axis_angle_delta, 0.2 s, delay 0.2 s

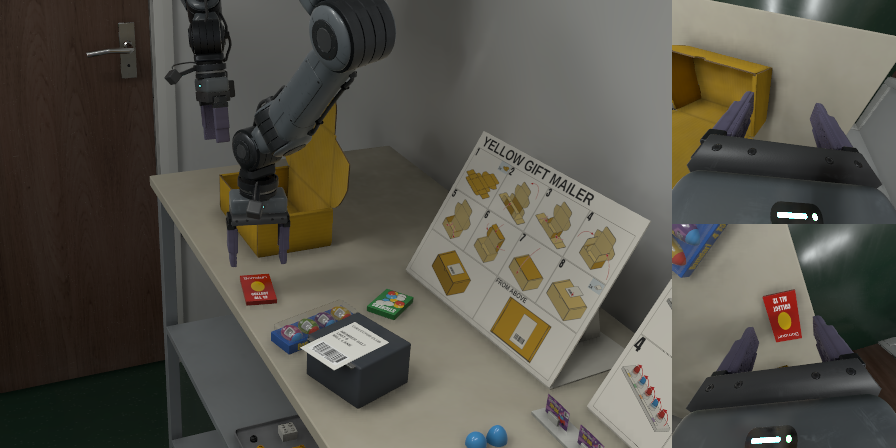R 87 -250 78, 0 0 -100, -98 22 0, 77. L 148 189 141, 0 -27 -96, 0 96 -27, 80. Base. Camera -409 -1643 863, 38 82 -44, 91 -40 4

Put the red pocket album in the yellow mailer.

right position: 0.7 0.8 -4.3; rotation: 0.00 0.00 1.00 2.0; gripper: 6.9
left position: 0.0 0.0 0.0
